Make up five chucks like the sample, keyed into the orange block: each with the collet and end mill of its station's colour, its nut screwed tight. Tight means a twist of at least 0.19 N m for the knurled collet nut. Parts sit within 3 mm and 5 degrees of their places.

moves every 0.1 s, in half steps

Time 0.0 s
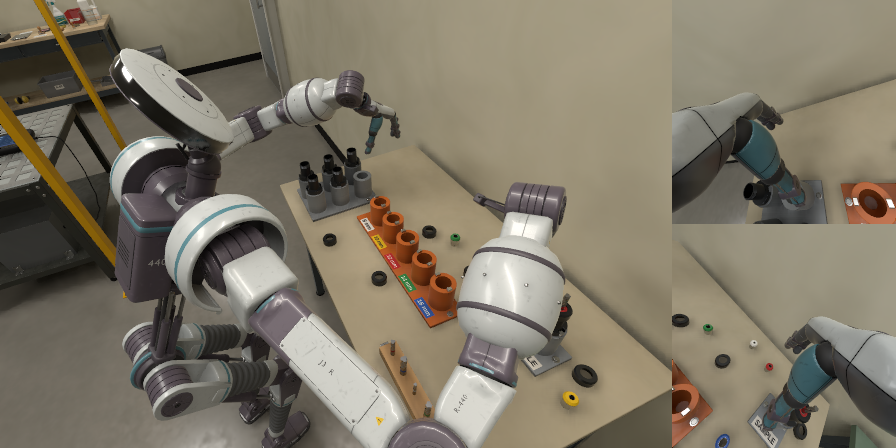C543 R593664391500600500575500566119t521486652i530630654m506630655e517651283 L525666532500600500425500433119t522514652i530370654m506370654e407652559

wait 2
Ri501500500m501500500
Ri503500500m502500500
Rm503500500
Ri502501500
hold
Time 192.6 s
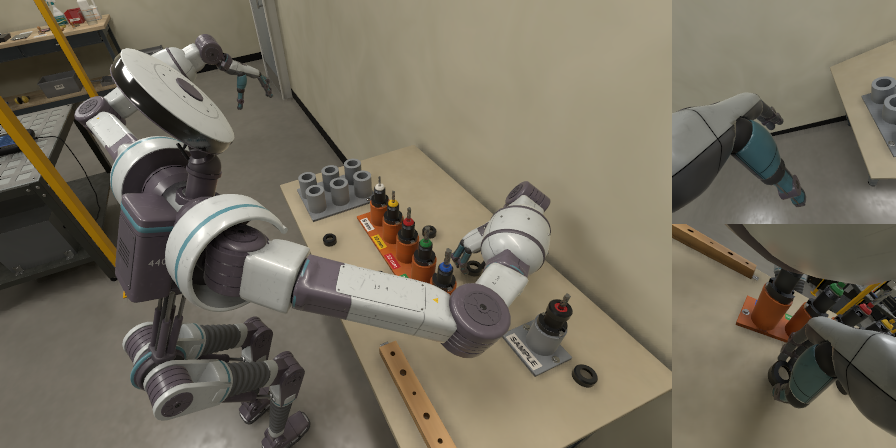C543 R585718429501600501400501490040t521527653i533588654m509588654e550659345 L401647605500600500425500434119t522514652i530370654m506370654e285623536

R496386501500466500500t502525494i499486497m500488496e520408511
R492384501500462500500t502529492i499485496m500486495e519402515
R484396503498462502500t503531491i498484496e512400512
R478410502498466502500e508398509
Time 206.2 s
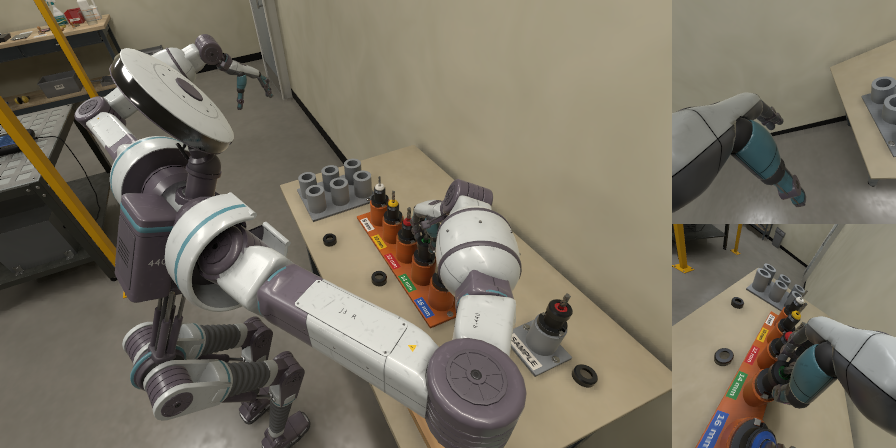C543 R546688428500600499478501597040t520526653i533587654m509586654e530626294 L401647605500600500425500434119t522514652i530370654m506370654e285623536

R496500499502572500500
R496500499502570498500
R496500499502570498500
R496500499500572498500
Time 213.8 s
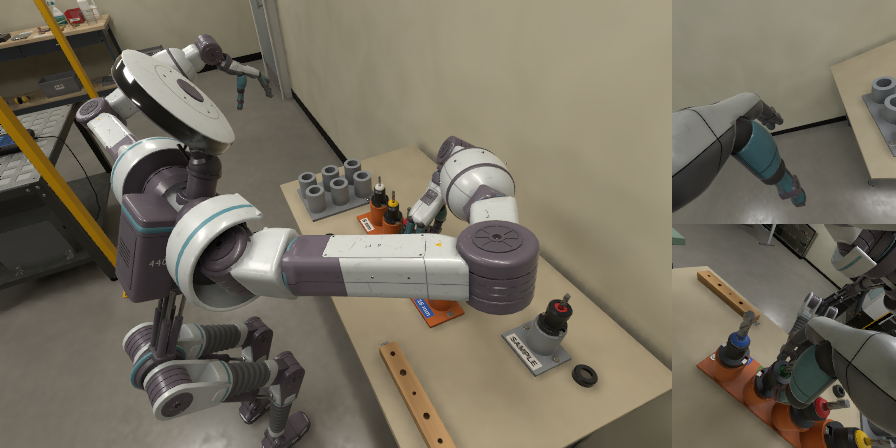C543 R545689428502600500411501455040t520526653i535587654m509586654e550615338 L401647606500600500425500434119t522514652i530370654m506370654e285624537

R499500496502614502500
R499500496502616502500
R499500496502616502500
R497500496504614501500e446530385
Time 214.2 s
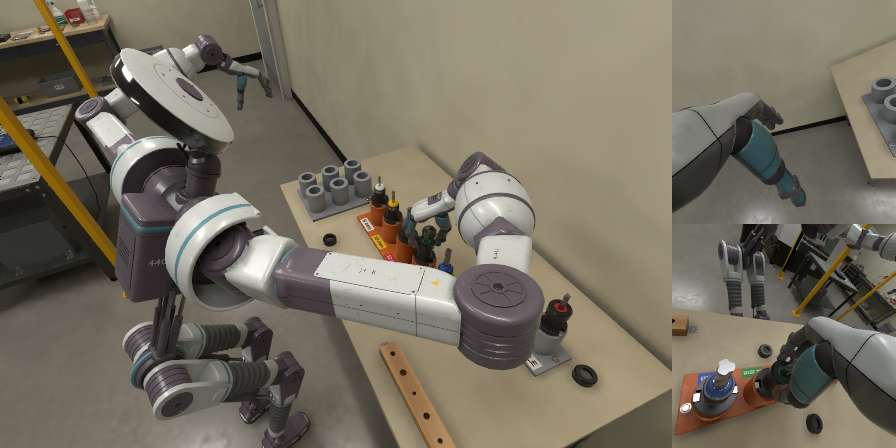C543 R545689428501600498407501536040t519526653i535587654m509586654e544619318 L401647605500600500425500434119t522514652i530370654m506370654e285623536

R497500494504608499500
R497500494504602499500
R495500497504594499500t508533491i497485496
R495500497504584499500
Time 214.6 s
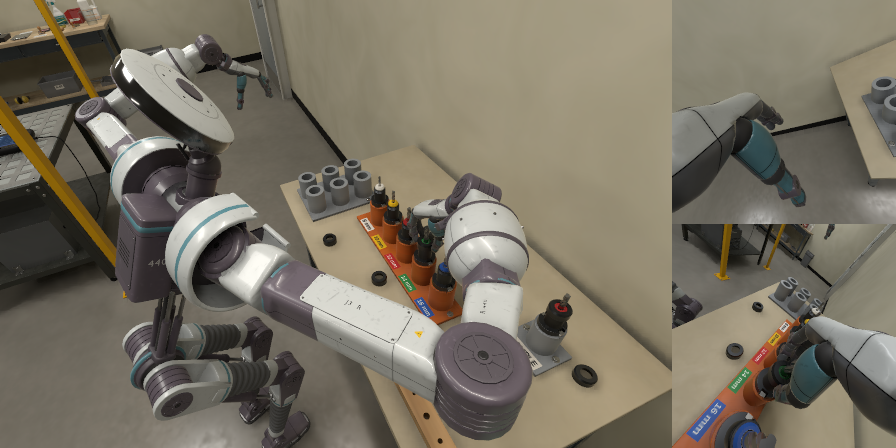C543 R546689428500600499449501586040t518526653i535587654m509586654e533625299 L401647605500600500425500434119t522514652i530370654m506370654e285623536

R495500497504578499500
R496500499502576500500
R494498499502574498500
R494500499502572498500
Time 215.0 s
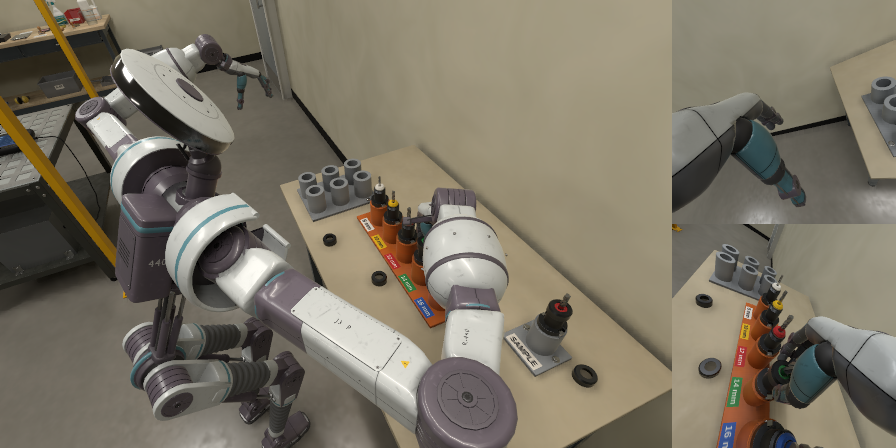C543 R546689428500600500509500600040t520526653i534588654m508586654e526629290 L401647605500600500425500434119t522514652i530370654m506370654e285624536

R494500499502570498500
R494500499500572498500
R494498501500574498500
R494498503500576498500
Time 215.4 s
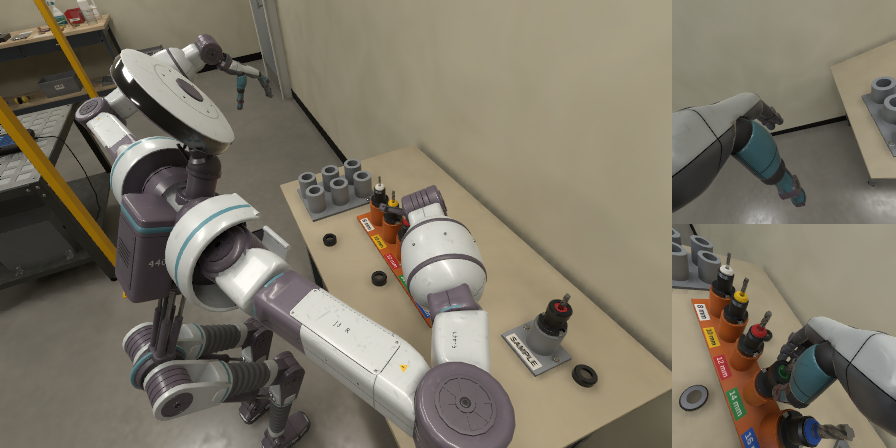C543 R546689427499600500558500581040t520527653i534588654m508586654e526629290 L401647605500600500425500434119t522514652i530370654m506370654e285624536

R494498503500580498500e539474550
R494498503500582498500
R495498505500588498500t507532491i497483496e560458589
R495498505500594498500
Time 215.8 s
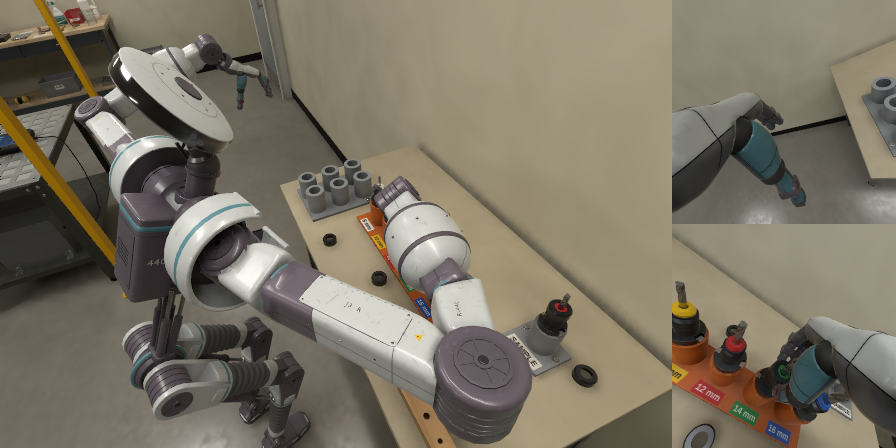C543 R545689427499600501594501534040t520527653i534588654m508586654e535624302 L401647605500600500425500434119t522514652i530370654m506370654e285623536

R495498507498598498500e567444633
R497498507496600499500
R497498507496600499500t503531491i499483496m500485495e551458635
R499498506496606501500e541472625
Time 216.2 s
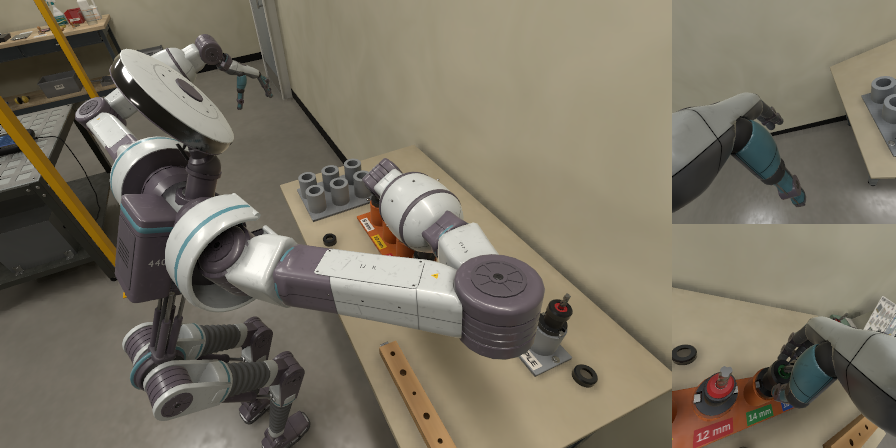C543 R545689427500600502593501464040t521527653i534588655m508586654e547615327 L401647605500600500425500433119t522514652i530370654m506370654e285623536

R499498506496600501500e528460615
R499498506496562499500
R499496504496524499500
Rt507531492i497484496
